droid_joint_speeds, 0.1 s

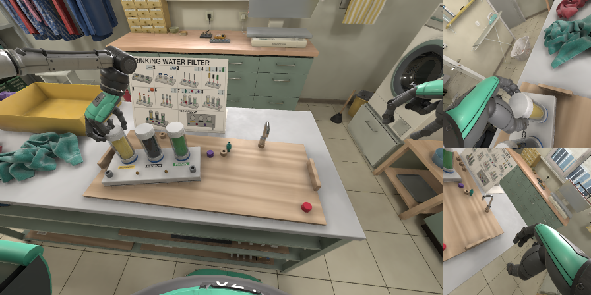R joints 84 89 -71 107 102 -63 -14, 458 -376 1131, 2 1 -100, 86 50 2, 44, tips 15 17 124, 24 76 125, 7 76 126, -10 40 66, -21 39 60. L joints 111 49 -124 78 96 -109 163, 458 411 1029, 0 1 -100, 78 -63 0, 53, tips 15 -12 124, 24 -80 125, 6 -80 126, -10 -40 66, -21 -39 59. Torso joints 337. Base. Head 7 45. Camera 99 10 1393, 67 9 -74, 12 -99 -1

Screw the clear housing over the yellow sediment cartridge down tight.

[0.00, 0.01, 0.00, 0.01, 0.00, 0.00, 0.00, 0.54, 0.000, 0.000, 0.000, 0.000, 0.000, 0.000, 0.000, 0.000, 0.000, 0.000, 0.000, 0.000, 0.000, 0.000, 0.000, 0.00, 0.01, 0.00, 0.01, 0.00, 0.00, 0.00, 0.62, 0.005, -0.086, -0.015, -0.003, 0.039, -0.005, 0.004, 0.032, -0.012, 0.000, 0.000, -0.016, 0.004, 0.000, -0.015, 0.000, 0.000, 0.000, 0.00, 0.00, 0.00]
